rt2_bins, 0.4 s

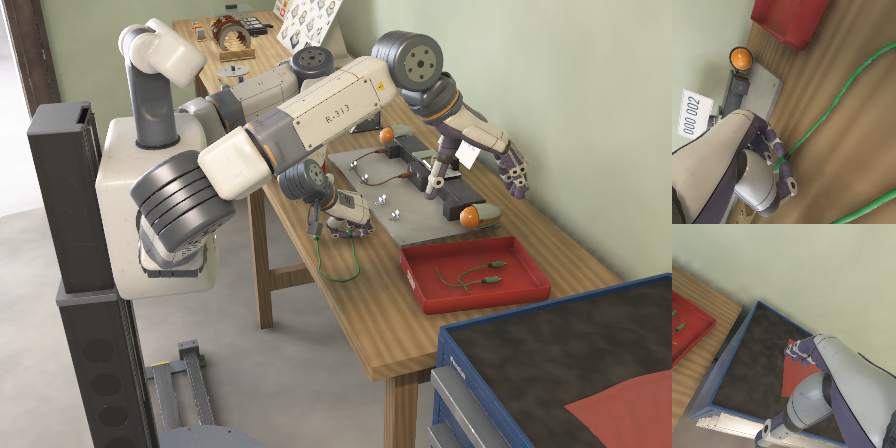R 503 -397 357, 0 0 -100, 100 0 0, 96, tips 15 -12 123, 21 106 124, 4 106 125, -13 107 122, -28 104 102. L 422 102 -10, 3 43 -90, -100 8 0, 1, tips 18 -34 106, 19 -57 107, 7 -43 68, -10 -40 61, -21 -39 55. Base. Camera 167 -1274 839, 14 85 -50, 99 -17 -2

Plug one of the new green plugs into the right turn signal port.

0 128 128 128 128 128 128 0 128 128 128 128 128 128 128 128 128 128 128 128 128 128 128 131 128 143 128 128 123 255 128 125 127 129 130 127 128 128 124 128 127 126 127 127 126 128 128 128
